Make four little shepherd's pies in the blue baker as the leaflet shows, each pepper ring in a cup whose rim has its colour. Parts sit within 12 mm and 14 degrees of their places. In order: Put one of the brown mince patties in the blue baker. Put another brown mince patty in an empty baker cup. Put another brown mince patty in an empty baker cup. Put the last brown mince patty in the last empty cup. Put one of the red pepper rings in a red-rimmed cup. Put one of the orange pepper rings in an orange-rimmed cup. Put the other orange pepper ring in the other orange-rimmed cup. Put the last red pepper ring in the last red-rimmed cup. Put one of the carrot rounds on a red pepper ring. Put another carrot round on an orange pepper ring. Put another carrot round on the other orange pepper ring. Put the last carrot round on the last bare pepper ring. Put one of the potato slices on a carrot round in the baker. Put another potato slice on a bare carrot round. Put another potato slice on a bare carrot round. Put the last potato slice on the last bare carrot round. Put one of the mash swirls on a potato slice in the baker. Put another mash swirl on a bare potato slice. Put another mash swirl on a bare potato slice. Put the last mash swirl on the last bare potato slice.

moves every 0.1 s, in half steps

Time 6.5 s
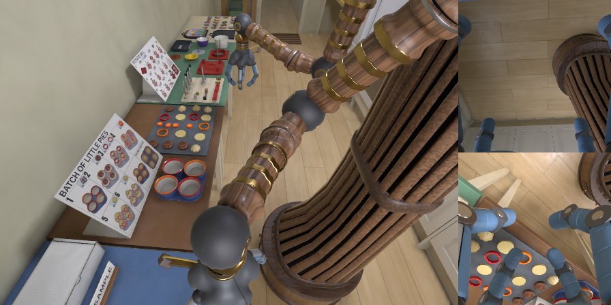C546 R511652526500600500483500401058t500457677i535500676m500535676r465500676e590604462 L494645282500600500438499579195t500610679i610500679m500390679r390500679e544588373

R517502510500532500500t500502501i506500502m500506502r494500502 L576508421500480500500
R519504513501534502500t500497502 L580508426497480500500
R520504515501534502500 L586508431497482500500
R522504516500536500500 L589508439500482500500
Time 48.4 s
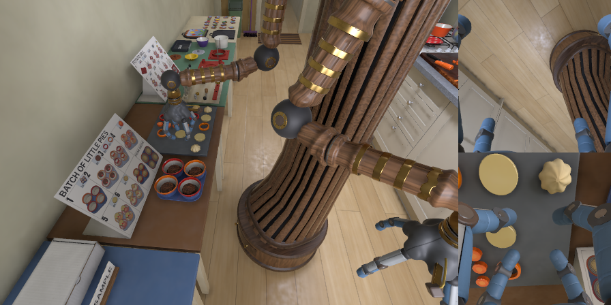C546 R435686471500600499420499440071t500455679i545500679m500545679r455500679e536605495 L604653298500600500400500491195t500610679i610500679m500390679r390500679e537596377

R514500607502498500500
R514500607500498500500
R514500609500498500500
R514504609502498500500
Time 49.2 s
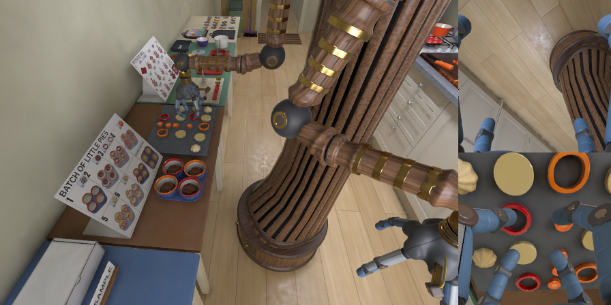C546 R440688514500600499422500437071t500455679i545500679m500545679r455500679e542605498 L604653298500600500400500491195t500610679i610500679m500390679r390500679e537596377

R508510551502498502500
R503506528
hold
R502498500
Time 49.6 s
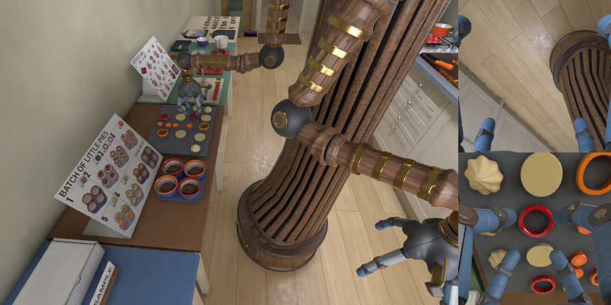C546 R441690524500600500423500436071t500455679i545500679m500545679r455500679e541605498 L604653298500600500400500491195t500610679i610500679m500390679r390500679e537596377

R504498499500500500500
R502502500
R502518498
R503534495
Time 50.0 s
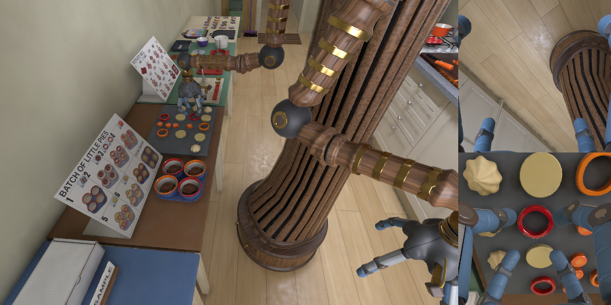C546 R441692523500600500423500436071t500455679i545500679m500545679r455500679e541605498 L604653298500600500400500491195t500610679i610500679m500390679r390500679e537596377

R502542498
R502538500
R502526500
R502516500
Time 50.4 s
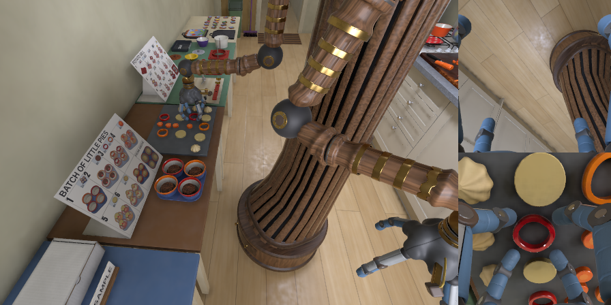C546 R441700523500600500423500436071t500455679i545500679m500545679r455500679e540605498 L603653298500600500400500491195t500610679i610500679m500390679r390500679e537596377

hold
Rr499501500
Ri501501500
Rr499501500
Rt500502500i498501500m500497500r502500500
Rt500505500i495500500m500495500r504500500
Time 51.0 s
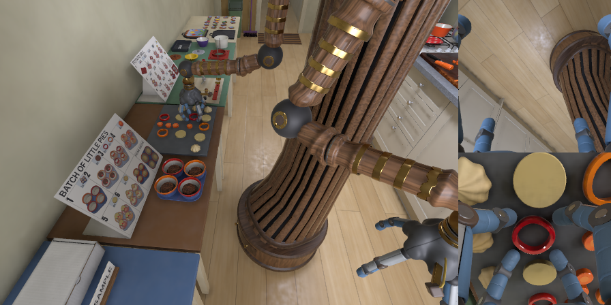C546 R441701523500600500423500436069t500456679i545500679m500544679r455500679e539605498 L604653298500600500400500491195t500610679i610500679m500390679r390500679e537596377

hold
Rt500505500i495500500m500495500r504500500
Rt500505500i495500500m500495500r504500500
Ri495500500m500495500r504500500
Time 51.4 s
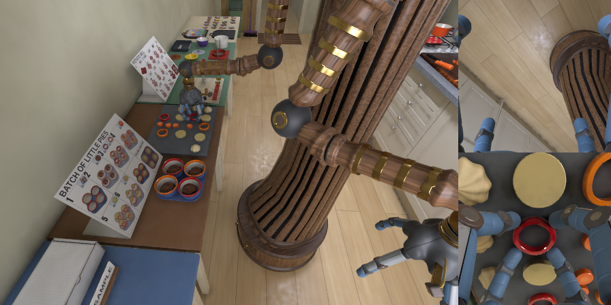C546 R441701523500600500423500436057t500462679i538500679m500539679r460500679e539605498 L604653298500600500400500491195t500610679i610500679m500390679r390500679e537596377

Rt500505500i495500500m500495500r504500500
Rt500499500i499500500m499500500r504500500
Rt500502499i497500499m500497499r502500499
Rt500505498i493500497m500492497r507500497
Rt500506498i492500497
R502490502
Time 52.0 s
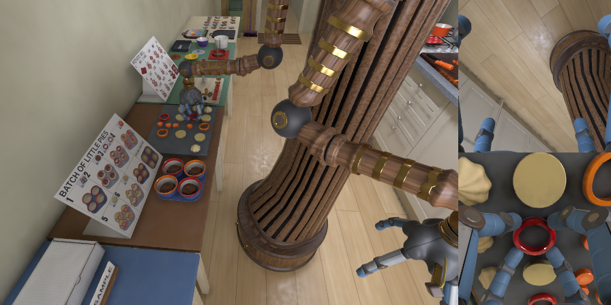C546 R442701523500600500423500436054t500463679i536500679m500537679r462500678e539605498 L603653298500600500400500491195t500610679i610500679m500390679r390500679e537596377

R500476502
R500454500
R503440493
R506440466
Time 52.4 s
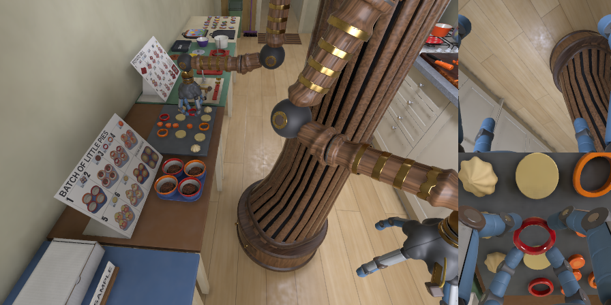C546 R441690522499600500423500437053t500464679i536500679m500537679r462500678e542605498 L603653298500600500400500491195t500610679i610500679m500390679r390500679e537596377

R508450433
R507472409
R509492399500502498500
R509500397500504498500
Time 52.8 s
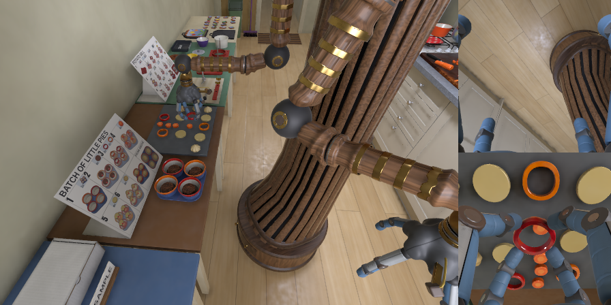C546 R443685501500600500422500437053t500464679i536500678m500536679r463500678e546605498 L604653298500600500400500491195t500610679i610500679m500390679r390500679e537596377

R509500397
R509500397498502500500
R509500397498502500500
R509500397498502500500
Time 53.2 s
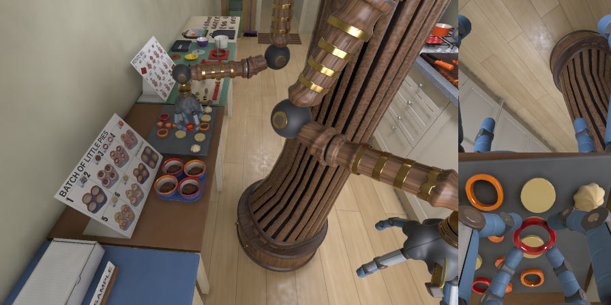C546 R445685478500600501421501439053t500464679i536500678m500536679r463500678e547605497 L604653298500600500400500491195t500610679i610500679m500390679r390500679e537596377

R509500397498502500500
R509500397498504500500
R509500397
R509500397498502500500
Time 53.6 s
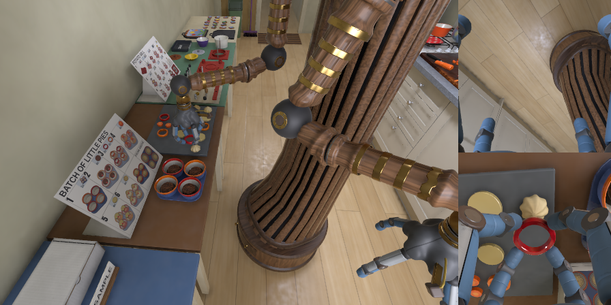C546 R446686454500600501419500441053t500464679i536500678m500536679r463500678e543605495 L604653298500600500400500491195t500610679i610500679m500390679r390500679e537596377

R509500397498502500500
R509498399498502500500
R509500399498502498500
R509500399498502498500
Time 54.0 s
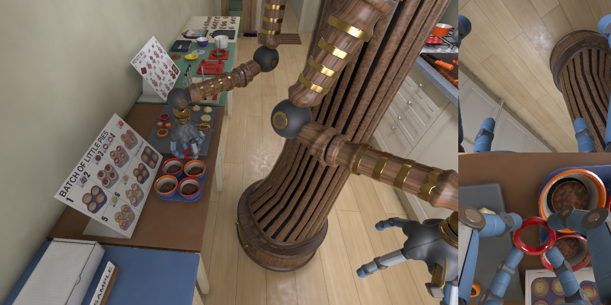C546 R448686431500600501418501443053t500464679i536500678m500536679r463500678e534605491 L604653298500600500400500491195t500610679i610500679m500390679r390500679e537596377

R507498399498502500500
R509498397498502500500
R509498399496504501500
R507498405
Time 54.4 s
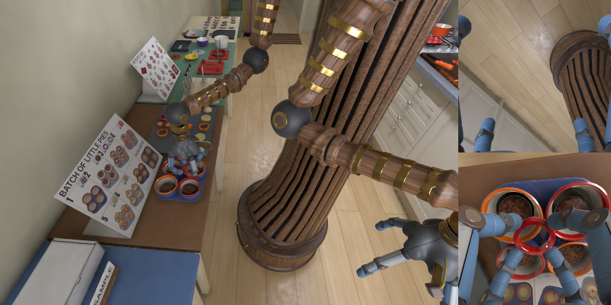C546 R450686408500600501417500445053t500464679i536500678m500536679r463500678e523603484 L604653298500600500400500491195t500610679i610500679m500390679r390500679e537596377

R506500413498502500500
R505498432
R505498452498502498500
R504498477
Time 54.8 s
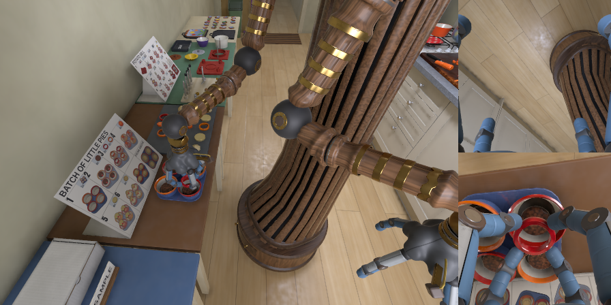C546 R451686394500600501416501446053t500464679i536500678m500536679r463500678e514600476 L604653298500600500400500491195t500610679i610500679m500390679r390500679e537596377

hold
R503498504
hold
R500502502
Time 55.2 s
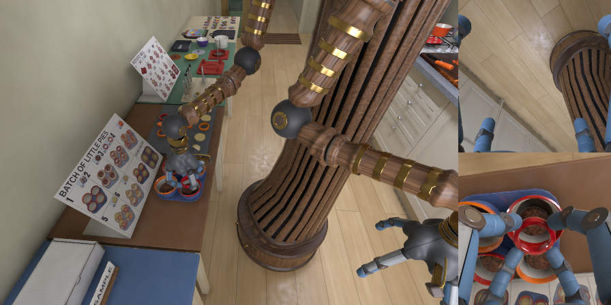C546 R451686394500600500416500446053t500464679i536500678m500536679r463500678e514600476 L604653298500600500400500491195t500610679i610500679m500390679r390500679e537596377

R502518502
R504534501
R505534503
R501520504
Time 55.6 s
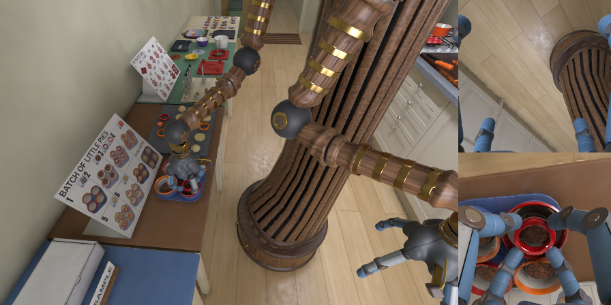C546 R451693394501600500416501446053t500464679i536500678m500536679r463500678e513599475 L604653298500600500400500491195t500610679i610500679m500390679r390500679e537596377

R501508504
hold
hold
R500496502t500503499i495500498m501495498r504500499
Rt500501500i498500500m500498500r502500500
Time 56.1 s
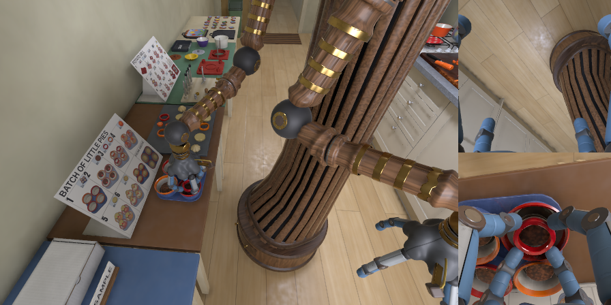C546 R451693394500600500416500446053t500464679i536500678m500536679r463500678e513599475 L604653298500600500400500491195t500610679i610500679m500390679r390500679e537596377

R500494502t500499500i501500500m500501500r499500500
R502490502t500499500i501500500
R502486502t500498500i502500500m500502500r498500500
R501482506t500497500i502500500m500503500r498500500
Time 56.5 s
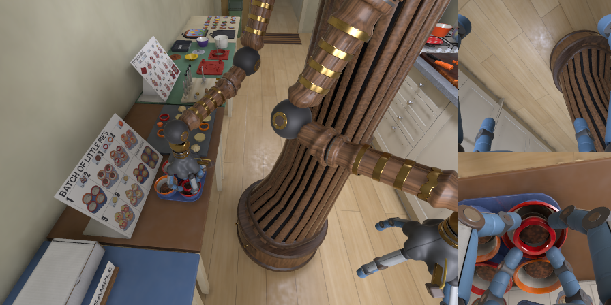C546 R451691394500600500416500446057t500462679i538500679m500538679r461500679e513600475 L604653298500600500400500491195t500610679i610500679m500390679r390500679e537596377

R501472516t500494500i506500500m500506500r494500500
R504468530t500494500i507500500m500507500r494500500
R504478556
R505492582t500498500
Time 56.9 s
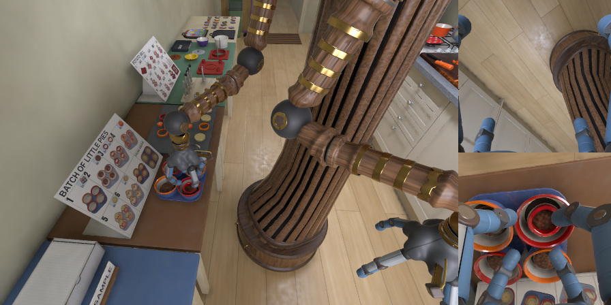C546 R451686400500600500416500446070t500455679i544500679m500545679r455500679e518601480 L604653298500600500400500491195t500610679i610500679m500390679r390500679e537596377

R508500598t500499500
R507500604500498502500
R507500604
R507500602
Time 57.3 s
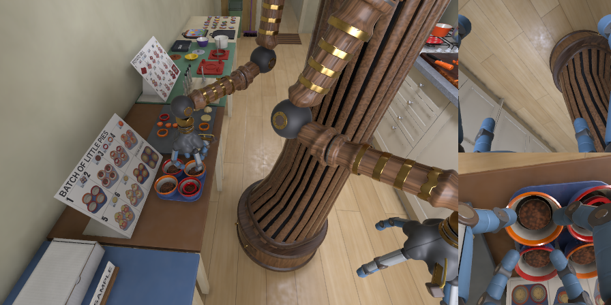C546 R453686422500600499416499445072t500455679i545500679m500546679r454500679e533604490 L604653298500600500400500491195t500610679i610500679m500390679r390500679e537596377

R507502604502500500500
R507502604
R507500604
R507500604
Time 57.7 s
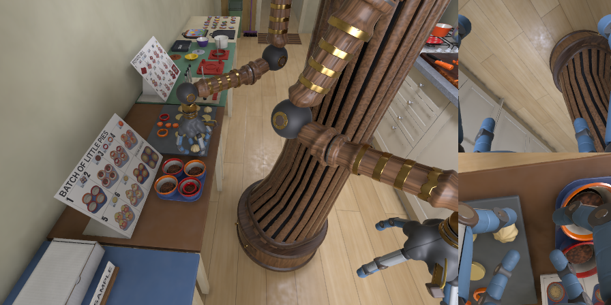C546 R454686445500600499417499445072t500455679i545500679m500546679r454500679e545605495 L604653298500600500400500491195t500610679i610500679m500390679r390500679e537596377

R507500602502498500500e544498508
R507500602
R507500602
R507500602
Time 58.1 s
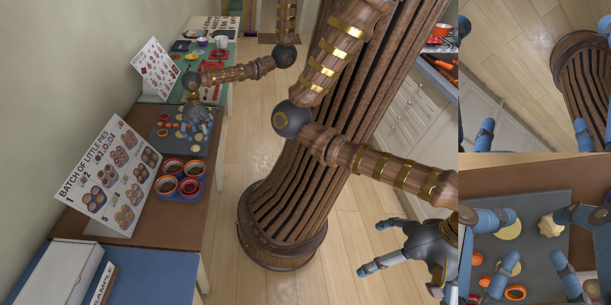C546 R456686467500600499417499444072t500455679i545500679m500546679r454500679e555604498 L604653298500600500400500491195t500610679i610500679m500390679r390500679e537596377

R507504602
R505508601
R508512594
R506514586
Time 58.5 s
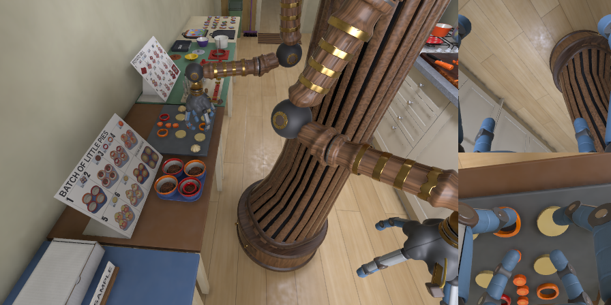C546 R457688489500600499417500444072t500455679i545500679m500546679r454500679e560603499 L604653298500600500400500491195t500610679i610500679m500390679r390500679e537596377

R505512568
R505510550500498500500
R503506526
R501502508502500502500
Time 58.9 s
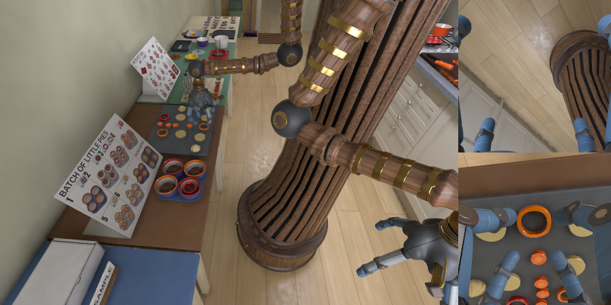C546 R458690500500600499418499443072t500455679i545500679m500546679r454500679e560603499 L604653298500600500400500491195t500610679i610500679m500390679r390500679e537596377

hold
R502498500
hold
hold
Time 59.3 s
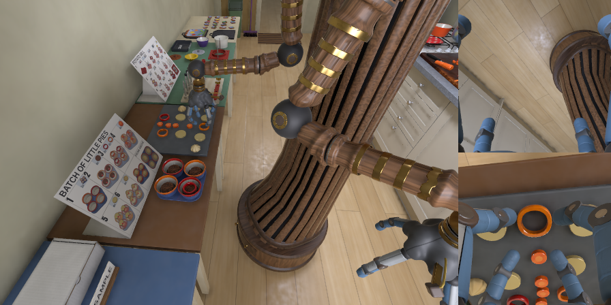C546 R458690500500600500418500443072t500455679i545500679m500546679r454500679e561603499 L604653298500600500400500491195t500610679i610500679m500390679r390500679e537596377

R502518502
R502538502
R502544500
R500538500
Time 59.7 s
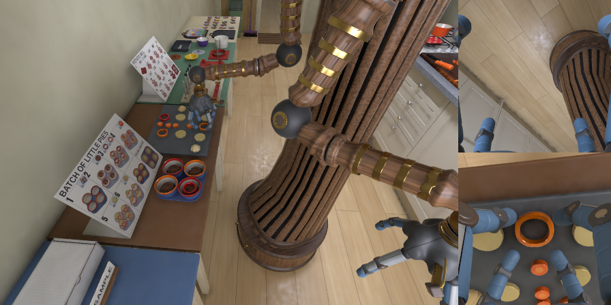C546 R458698500500600500418500443072t500455679i545500679m500546679r454500679e560603499 L604653298500600500400500491195t500610679i610500679m500390679r390500679e537596377

R500526502
R500514502
R502506502
hold
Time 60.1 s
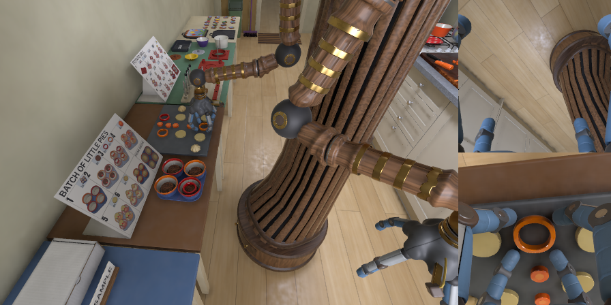C546 R458701500500600500418500443071t500455679i545500679m500546679r454500679e559603499 L604653298500600500400500491195t500610679i610500679m500390679r390500679e537596377

hold
Ri501500500
Rt500503500i497500500m500497500r502500500
Rt500505500i495500500m500495500r505500500
Rt500505500m500495500
Rt500505500i495500500m500495500r505500500
Rt500505500i495500500m500495500r505500500
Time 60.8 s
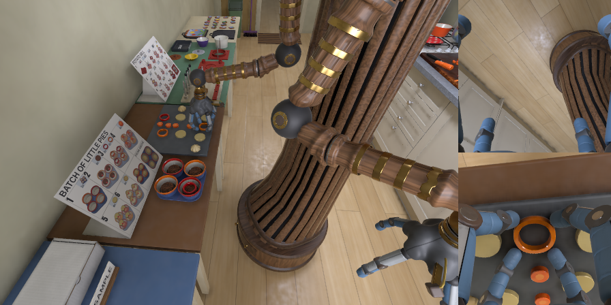C546 R458701500500600500418500443061t500460679i540500679m500541679r459500679e559603499 L604653298500600500400500491195t500610679i610500679m500390679r390500679e537596377

Rt500505500i495500500m500495500r505500500
R500502500t500505500i495500500m500495500r505500500
Rt500501499i498500499m500498499r501500499
Rt500504498i494500498m500494498r506500498
Rt500505498i492500497m500492497r508500497
R502500502t500505498
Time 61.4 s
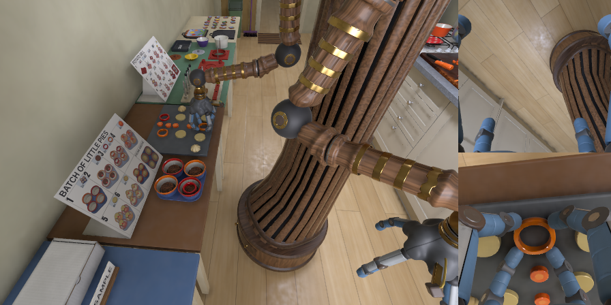C546 R458701500500600500418500443055t500463679i537500679m500537679r463500679e558603499 L604653298500600500400500491195t500610679i610500679m500390679r390500679e537596377

R502490502r507500497
R502476502
R500454502
R499438494
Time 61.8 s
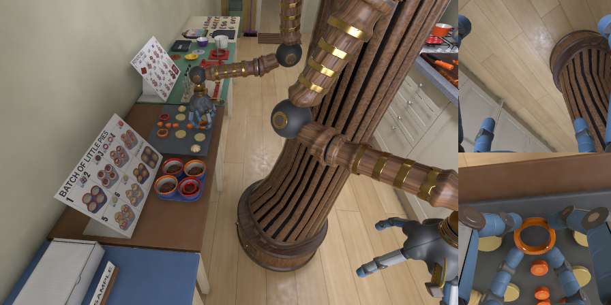C546 R458695500500600500418500443054t500464678i537500679m500537679r463500678e560603499 L603653298500600500400500491195t500610679i610500679m500390679r390500679e537596377

R491440465
R482452434
R472472414500490498500
R470492404500482498500
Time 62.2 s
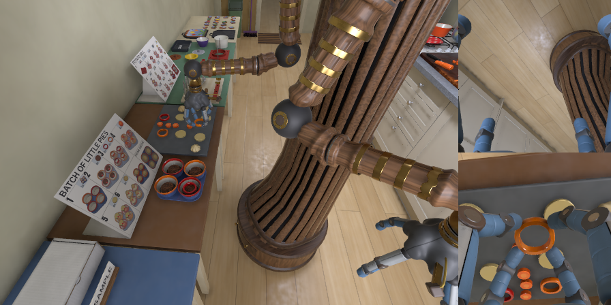C546 R454685487500600500419500441054t500464678i537500679m500537679r464500678e557604499 L604653298500600500400500491195t500610679i610500679m500390679r390500679e537596377

R469500400500478500500
R469500398498478500500
R471500400498478500500
R471500402498478500500
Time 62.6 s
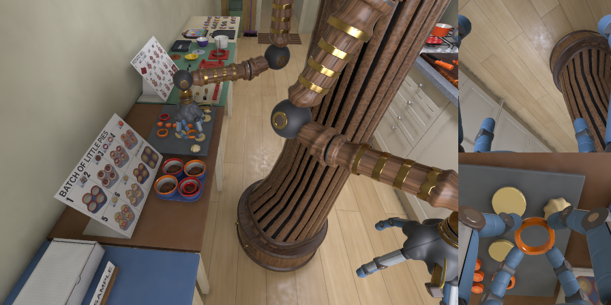C546 R447685465500600500430500428053t500464678i536500679m500537679r464500678e545605496 L603653298500600500400500491195t500610679i610500679m500390679r390500679e537596377

R471500400498478500500r505500498
R471498400498478500500
R469498400498478500500
R469500400498478500500
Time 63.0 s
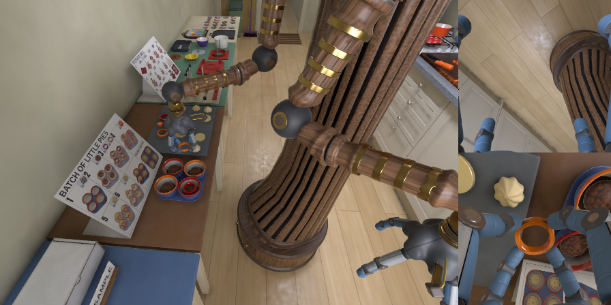C546 R440686442500600500443500418053t500464678i536500679m500537679r464500678e531604491 L604653298500600500400500491195t500610679i610500679m500390679r390500679e537596377

R471500400498478500500
R471498402498478500500
R469498402498478500500
R469498402498478500500
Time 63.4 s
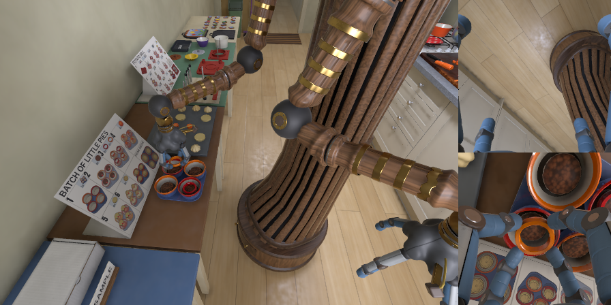C546 R433686419501600500458501409053t500464678i536500679m500537679r464500678e514601482 L604653298500600500400500491195t500610679i610500679m500390679r390500679e537596377

R472498408498478500500
R476498417498478500500
R480496435498482500500
R485496454498486500500
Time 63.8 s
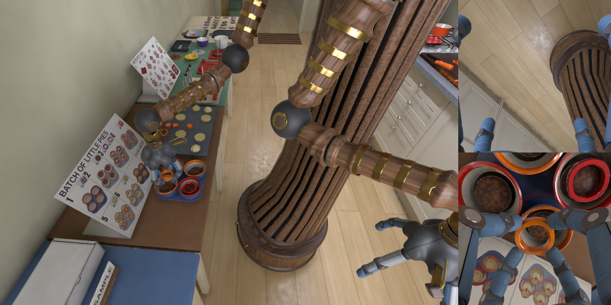C546 R427686400501600501473501404053t500464678i536500679m500537679r464500678e500595471 L603653298500600500400500491195t500610679i610500679m500390679r390500679e537596377

R494498477
R499498496
hold
R501498506498500500500
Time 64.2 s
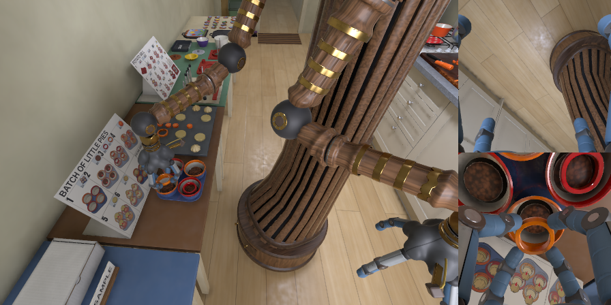C546 R426686397501600500476500403053t500464678i536500679m500537679r464500678e498593469 L604653298500600500400500491195t500610679i610500679m500390679r390500679e537596377

R501498504
R500502502
R500520500
R500536500i493501497r505499499
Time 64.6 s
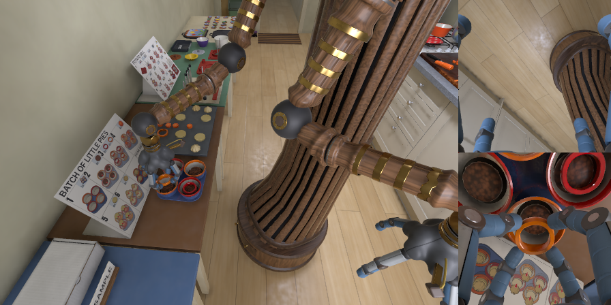C546 R426688397501600500476500403053t500464678i536500679m500537679r464500678e498593468 L604653298500600500400500491195t500610679i610500679m500390679r390500679e537596377

R502532502
R502518502
R503508504
hold
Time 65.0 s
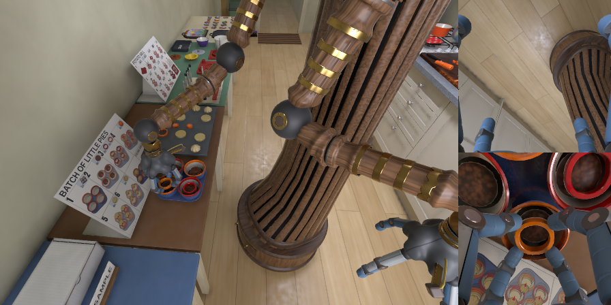C546 R426693397501600500476500403053t500464678i536500678m500537679r463499679e497592467 L604653298500600500400500491195t500610679i610500679m500390679r390500679e537596377

hold
R500498502
Rt500503499i495500498m500495498r504500498
R500496502t500501500i498500500m500498500r501500500
Rt500499500i501500500m500501500r499500500
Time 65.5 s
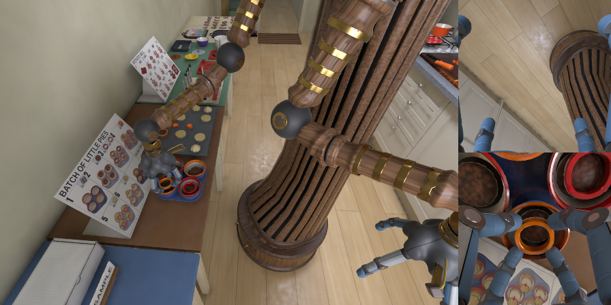C546 R426693397501600500476500403054t500463679i537500679m500537679r463499679e497592467 L604653298500600500400500491195t500610679i610500679m500390679r390500679e537596377

R500494502t500499500i501500500r499500500
R500490502t500498500i502500500m500502500r498500500
R502484502t500498500i502500500m500503500r497500500
R503480506t500494500i506500500m500506500r494500500
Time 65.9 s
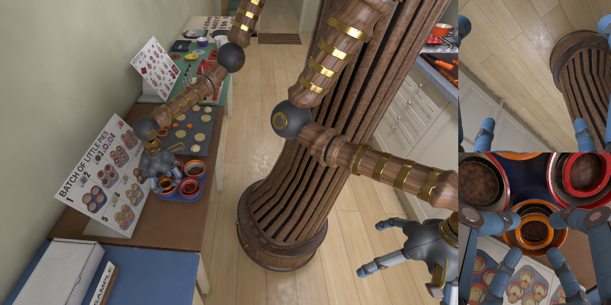C546 R426691397500600500476500403059t500461679i539500679m500540679r460499679e497593468 L604653298500600500400500491195t500610679i610500679m500390679r390500679e537596377

R501474516t500494500i507500500m500507500r494500500
R498470531t500495500
R493480558500506500500
R491492581500514500500r499501500
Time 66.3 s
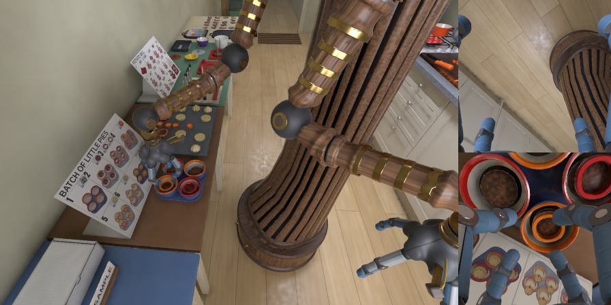C546 R424686406500600500473500404071t500455679i545500679m500546679r455499679e501595473 L604653298500600500400500491195t500610679i610500679m500390679r390500679e537596377

R492498597500518500500t500499500
R489500602500516500500
R489500604502516500500
R489500602502518500500
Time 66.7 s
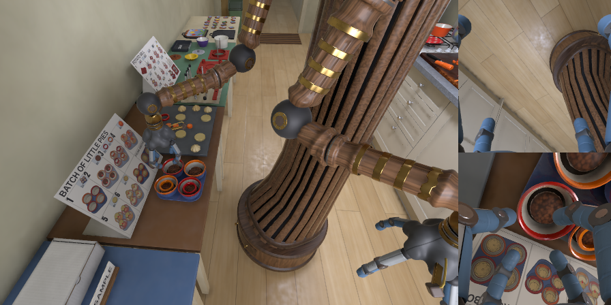C546 R422686428500600499461499408072t500454679i545500679m500546679r455500679e509600482 L604653298500600500400500491195t500610679i610500679m500390679r390500679e538596377

R489500602500518500500
R487500602502516502500
R484500601502516502500
R480498599500516500500
